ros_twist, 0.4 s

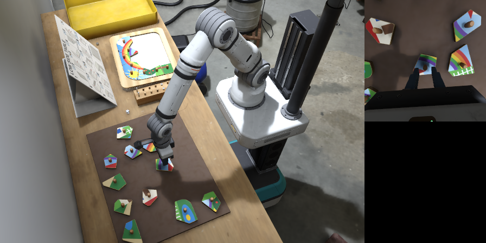R 502 163 926, 0 0 -100, 8 -100 0, 30. Base. Camera 652 827 2078, -20 -56 -80, -94 34 -1

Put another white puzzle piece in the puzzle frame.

twist: {linear: {x: -0.005, y: 0.000, z: -0.060}, angular: {x: 0.00, y: 0.00, z: 0.00}}
gripper: {position: 0.030}
cmd_vel: {linear: {x: 0.000, y: 0.000}, angular: {z: 0.000}}
